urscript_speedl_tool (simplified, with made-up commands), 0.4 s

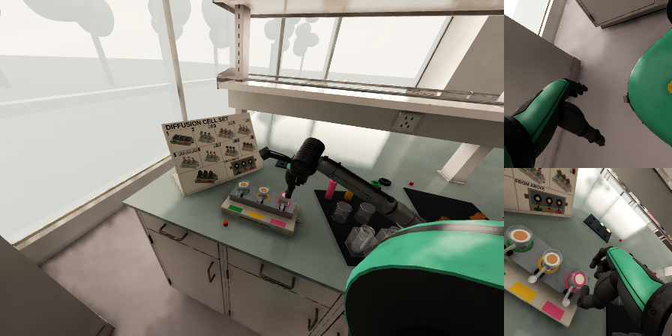R 143 370 444, -3 100 1, 25 0 97, 25, tips 17 19 106, 16 75 108, 6 43 74, -10 39 65, -22 39 58. L -312 926 -182, -7 98 -20, 47 -14 -87, 96, tips 15 12 123, 21 -106 124, 4 -106 125, -13 -107 122, -28 -104 102. Base. Head -32 28. Camera 1344, 3 54 84, 100 -5 0

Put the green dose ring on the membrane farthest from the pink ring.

right: speedl(in_tool([0.001, 0.000, -0.015, 0.00, 0.00, 0.00]), a=5)
right: rq_move(189)
right: set_thumb([0.000, 0.000, 0.000])
right: set_index([0.000, 0.000, 0.000])
right: set_middle([0.000, 0.000, 0.000])
right: set_ring([0.000, 0.000, 0.000])
right: set_little([0.000, 0.000, 0.000])
left: speedl(in_tool([0.000, 0.000, 0.000, 0.00, 0.00, 0.00]), a=5)
left: rq_move(0)
left: set_thumb([0.000, 0.000, 0.000])
left: set_index([0.000, 0.000, 0.000])
left: set_middle([0.000, 0.000, 0.000])
left: set_ring([0.000, 0.000, 0.000])
left: set_little([0.000, 0.000, 0.000])
set_base([0.000, 0.000, 0.000])
set_head([0.00, 0.00])
